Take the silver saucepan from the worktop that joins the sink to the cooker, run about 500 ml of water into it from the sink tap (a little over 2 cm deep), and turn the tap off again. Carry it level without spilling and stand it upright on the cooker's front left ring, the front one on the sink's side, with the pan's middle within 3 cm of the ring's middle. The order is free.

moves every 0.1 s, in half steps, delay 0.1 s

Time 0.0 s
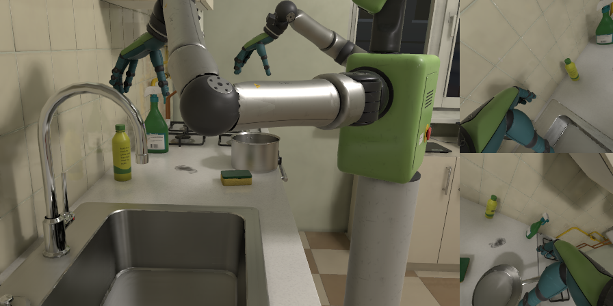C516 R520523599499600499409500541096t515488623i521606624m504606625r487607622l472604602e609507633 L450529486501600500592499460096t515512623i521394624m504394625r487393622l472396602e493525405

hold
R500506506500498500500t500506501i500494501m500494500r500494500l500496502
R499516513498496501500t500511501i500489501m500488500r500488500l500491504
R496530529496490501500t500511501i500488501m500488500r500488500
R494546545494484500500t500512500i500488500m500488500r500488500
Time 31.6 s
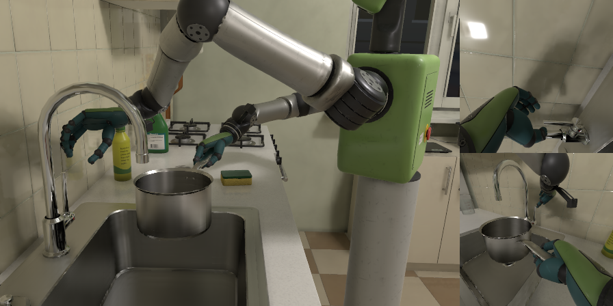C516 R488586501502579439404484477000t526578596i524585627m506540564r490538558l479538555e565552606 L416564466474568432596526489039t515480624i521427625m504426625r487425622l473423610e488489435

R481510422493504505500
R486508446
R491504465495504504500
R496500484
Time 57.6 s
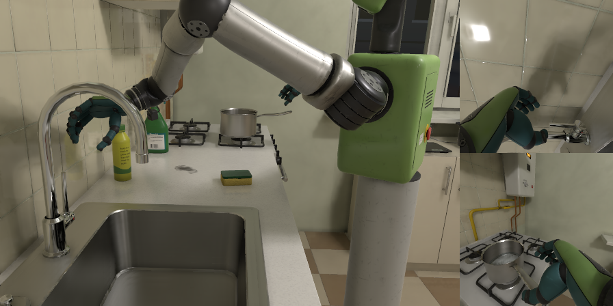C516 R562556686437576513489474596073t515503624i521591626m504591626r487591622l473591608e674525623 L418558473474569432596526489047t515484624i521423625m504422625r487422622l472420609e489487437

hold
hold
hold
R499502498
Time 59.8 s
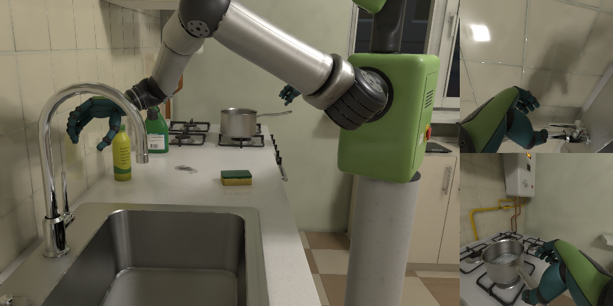C516 R562557685437576513489474596073t515503624i521591626m504591626r487591622l473591608e675525623 L418558473474569432596526489047t515484624i521423625m504422625r487422622l472420609e489487437

done
